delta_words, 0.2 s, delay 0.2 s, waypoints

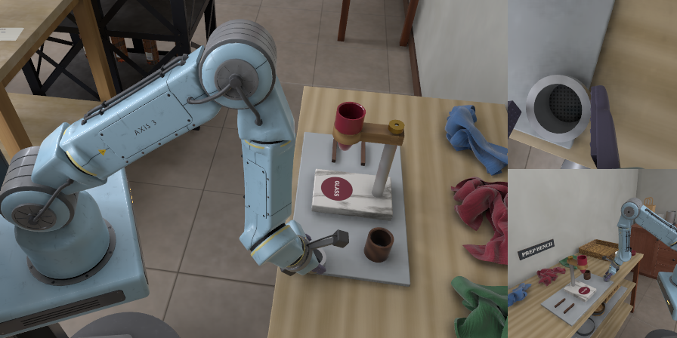R 128 838 511, 56 81 19, 30 1 -95, 68. Base. Camera 890, 0 73 68, 100 1 0

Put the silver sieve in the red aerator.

R down 2 tipaway 0 close 21 B500500500
